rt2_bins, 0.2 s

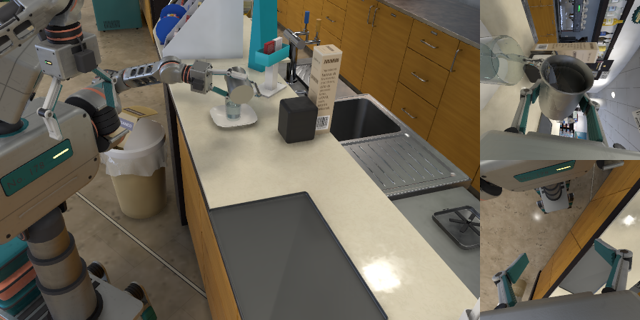R 343 7 346, 0 0 -100, 0 100 0, 144. L 374 640 169, 96 23 -13, 17 -18 97, 79. Camera 987 -488 785, -39 71 -59, 87 48 1

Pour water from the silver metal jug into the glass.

0 128 128 128 128 128 128 0 128 128 127 131 131 128 131
